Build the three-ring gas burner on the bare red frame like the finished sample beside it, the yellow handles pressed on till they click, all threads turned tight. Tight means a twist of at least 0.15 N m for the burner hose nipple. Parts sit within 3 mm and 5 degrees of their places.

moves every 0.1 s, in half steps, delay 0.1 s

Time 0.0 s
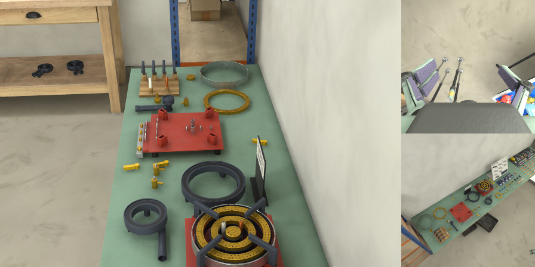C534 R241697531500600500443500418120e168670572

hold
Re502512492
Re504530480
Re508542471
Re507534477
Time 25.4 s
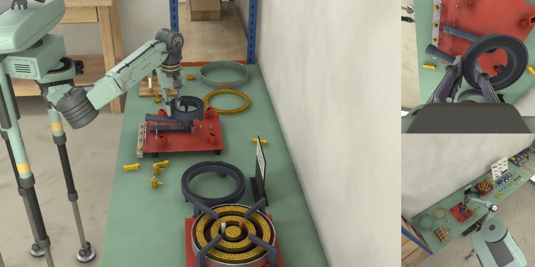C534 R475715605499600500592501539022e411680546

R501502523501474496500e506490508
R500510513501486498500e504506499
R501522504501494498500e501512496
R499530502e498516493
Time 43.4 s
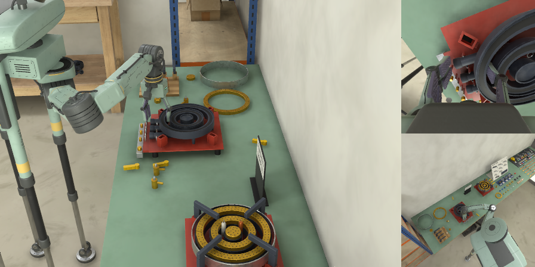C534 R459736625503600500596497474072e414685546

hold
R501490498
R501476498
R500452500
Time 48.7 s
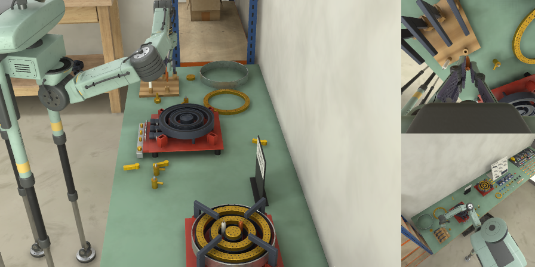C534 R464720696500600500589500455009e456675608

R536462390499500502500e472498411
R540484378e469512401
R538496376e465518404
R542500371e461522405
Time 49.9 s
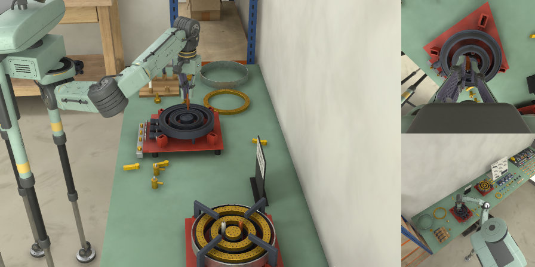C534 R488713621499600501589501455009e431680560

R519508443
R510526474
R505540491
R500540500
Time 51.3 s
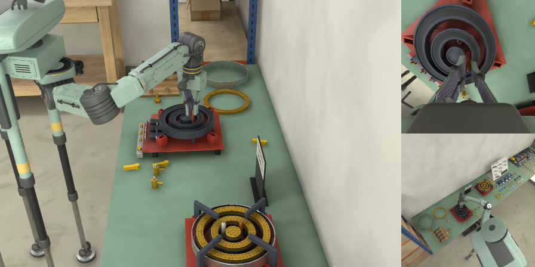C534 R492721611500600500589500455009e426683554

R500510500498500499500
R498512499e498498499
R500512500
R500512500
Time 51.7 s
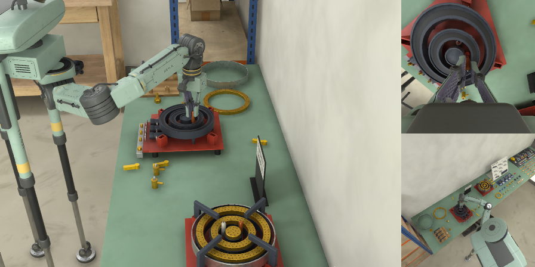C534 R492723611500600499589499455009e425683554

R500500500
hold
hold
hold
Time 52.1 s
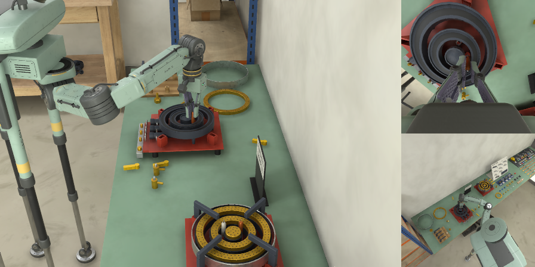C534 R492724611500600499589500455009e425683554

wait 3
R500500500
R500504500
R500508500
R500512500
R500516500
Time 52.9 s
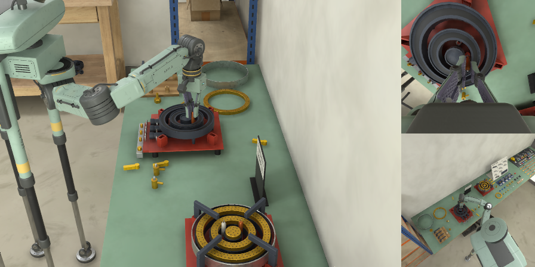C534 R492724611500600499589499455009e425683554

R500520500
R500522500
R501522498
R502522499
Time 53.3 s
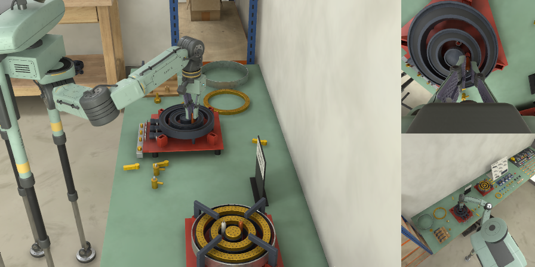C534 R492725611501600499589499455009e425684553

R502522499
R500522500
R500522500
R500520500
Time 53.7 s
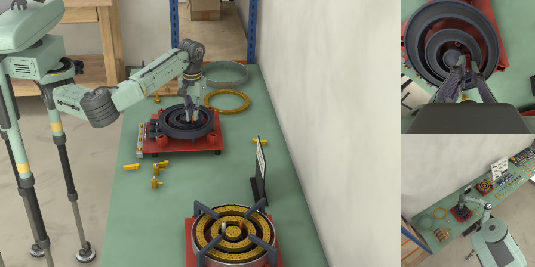C534 R492727611500600499589499455009e425685553

hold
hold
R501510498
R501506498500500500511
R501504498
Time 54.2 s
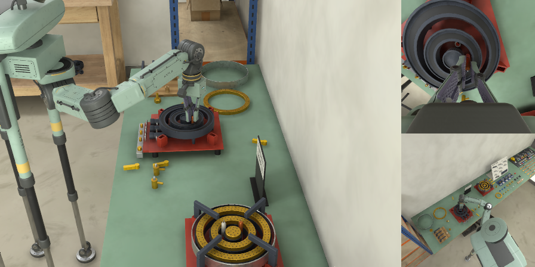C534 R492728611501600499589499455009e425686553

hold
hold
R499502502
hold
hold
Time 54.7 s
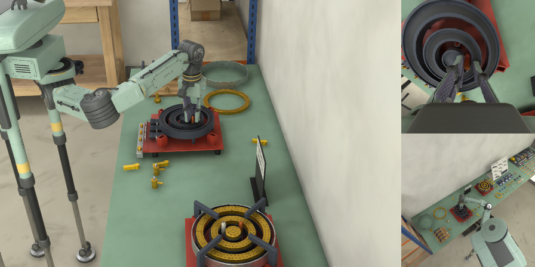C534 R492728611501600499589499455020e425686553

hold
R500490500
R500478500500500500506e498480506
R499460502
R496452505
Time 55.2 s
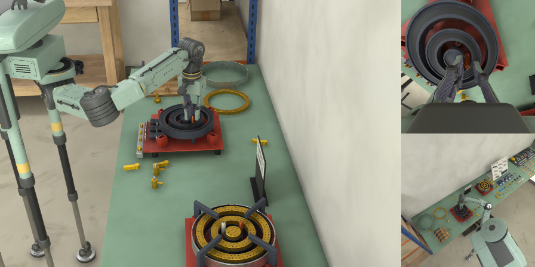C534 R492725611501600499589499455023e425684553

R490464520
R480486540
R465498571e514486517
R451498596e520480525
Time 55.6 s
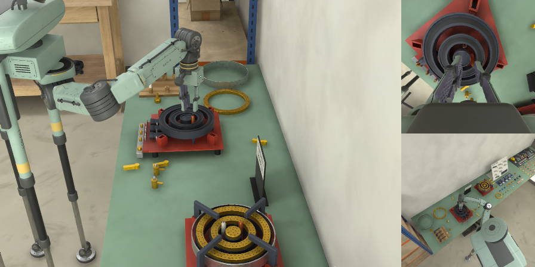C534 R489719617501600499589499455026e426680555

R443498610e528478533
R439500616501500502500e534478541
R439500616e538476549
R439500616e538474555
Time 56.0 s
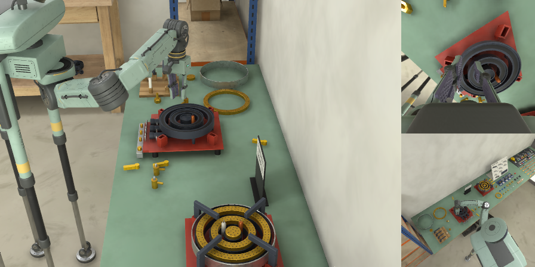C534 R477719639500600499589499455026e431676562

R441500616
R442500612e555504568
R441500616e560508578
R441500616e554500587
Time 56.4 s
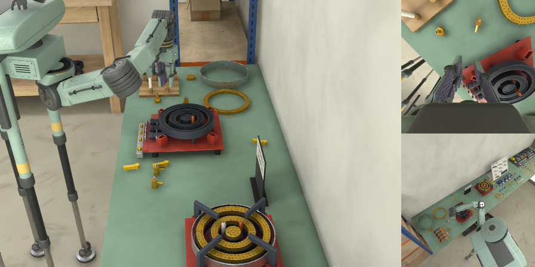C534 R464719663500600499589499455026e440672575

R439500616e555508597
R440500612502498501500
R446502605
R452506592502500501500e526502589
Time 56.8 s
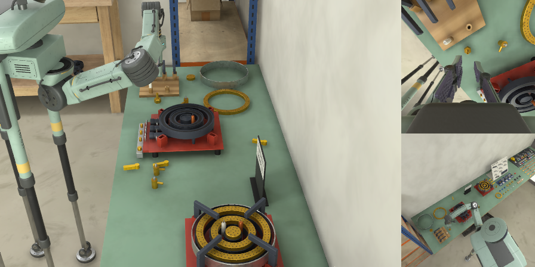C534 R452719686500600499589499455026e451673595

R466520567e528528567
R480536540
R493536517
R496524505
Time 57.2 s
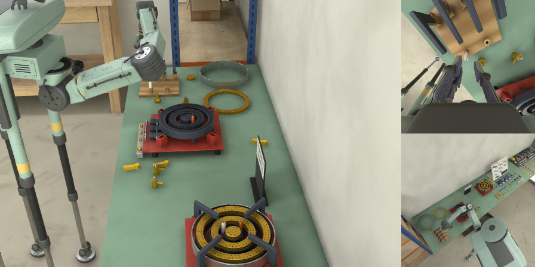C534 R445724699500600499589500455026e456676610

R500512500502500501500
hold
hold
R500500500
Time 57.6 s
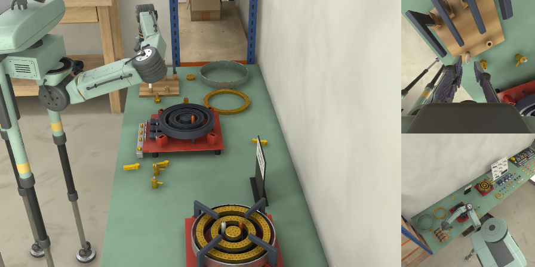C534 R445726699500600500589500455026e457678610

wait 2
R500504500
R498508499
R498518499
R500526500
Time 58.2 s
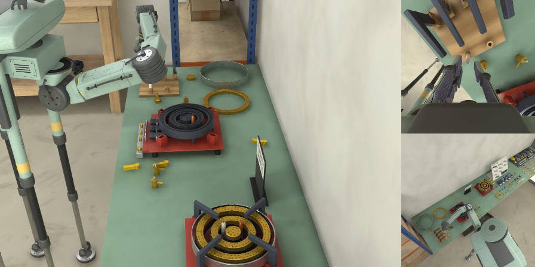C534 R445728699500600500589500455026e457678610

R501532498
R501532498
R500522500
R499512502
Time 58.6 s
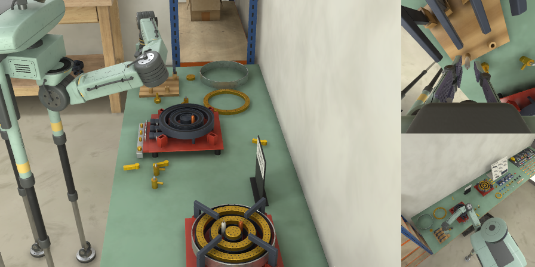C534 R445734699500600500589500455026e458681610

R500506500
hold
hold
R500500500500500500474
hold
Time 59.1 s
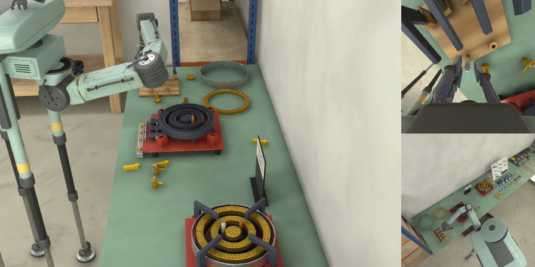C534 R445735699500600500589500455026e459682610

hold
hold
hold
hold
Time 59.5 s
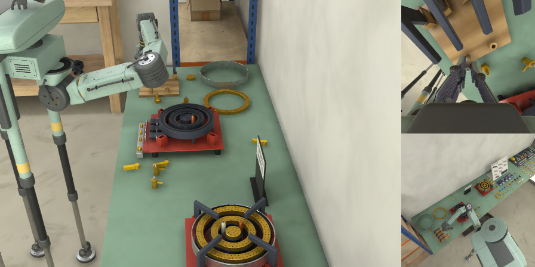C534 R445735699500600500589500455010e459682610

hold
hold
hold
hold
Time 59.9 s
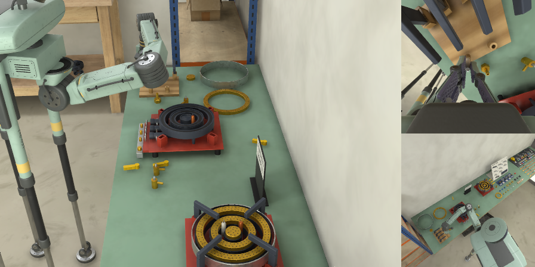C534 R445735699500600500589500455009e459682610

R500492500
R500480500
R501456498e491474502
R504434495
R513420477
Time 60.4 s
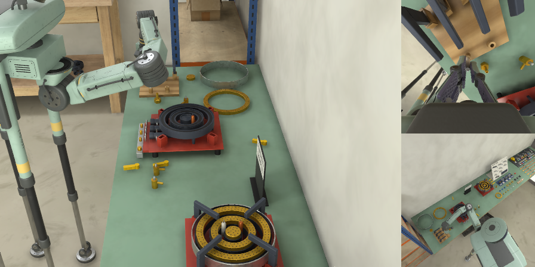C534 R445731699500600500589500455009e458680610

R527420456
R545438426
R557460406498500499500e476500418
R563482393e473512409
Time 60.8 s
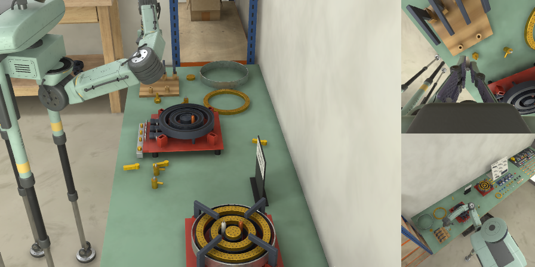C534 R451715690500600501589500455009e455676602

R566494390e471522408
R566500390e459506411
R567502391e452496415
R566500390e455504426
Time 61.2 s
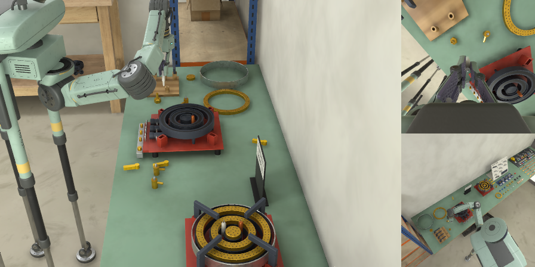C534 R464713667500600500589500455009e448678583

R566500390e453502434
R566500388e448492441
R566500390e456498450
R564500394e468512459
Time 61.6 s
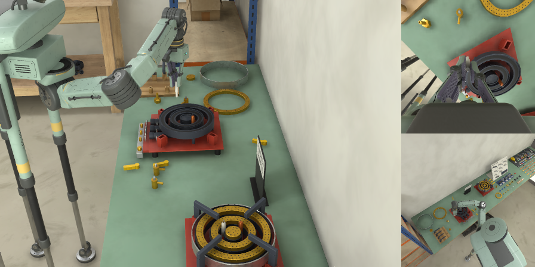C534 R478713645500600500589500455009e438678568

R559502405e470502468
R545504426e471484479
R528508454e479484487
R513526479
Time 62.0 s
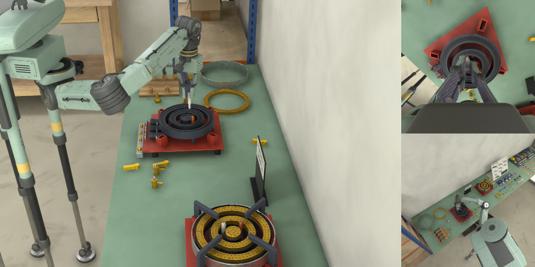C534 R490713625499600500589501455009e432678561

R506542493
R500540500
R499526502
hold
